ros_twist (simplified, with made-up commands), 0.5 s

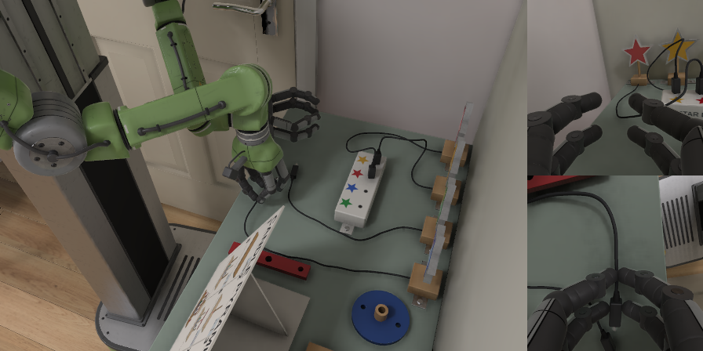R 323 -22 41, 5 -3 -100, -96 28 -6, 0, tips 18 -5 148, 18 9 148, -18 14 147, -18 -14 147. L 380 182 78, 96 27 -6, 26 -95 -18, 25, tips 19 20 146, 18 -21 146, -18 -21 147, -18 21 147. Base. Camera 545 -598 782, -24 62 -75, 96 28 -7

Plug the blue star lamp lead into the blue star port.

right_twist: {linear: {x: 0.077, y: 0.014, z: 0.080}, angular: {x: -0.60, y: -0.54, z: 0.69}}
right_gripper: {position: 0.000}
right_thumb: {thumb_x: 0.000, thumb_y: 0.050, thumb_z: -0.035}
right_index: {index_x: 0.000, index_y: -0.070, index_z: -0.053}
right_middle: {middle_x: 0.000, middle_y: -0.074, middle_z: -0.047}
right_ring: {ring_x: 0.000, ring_y: 0.075, ring_z: -0.047}
left_twist: {linear: {x: 0.001, y: 0.001, z: -0.001}, angular: {x: 0.00, y: 0.00, z: 0.00}}
left_gripper: {position: 0.025}
left_thumb: {thumb_x: 0.000, thumb_y: 0.000, thumb_z: 0.000}
left_index: {index_x: 0.000, index_y: 0.000, index_z: 0.000}
left_middle: {middle_x: 0.000, middle_y: 0.000, middle_z: 0.000}
left_ring: {ring_x: 0.000, ring_y: 0.000, ring_z: 0.000}
cmd_vel: {linear: {x: 0.000, y: 0.000}, angular: {z: 0.000}}
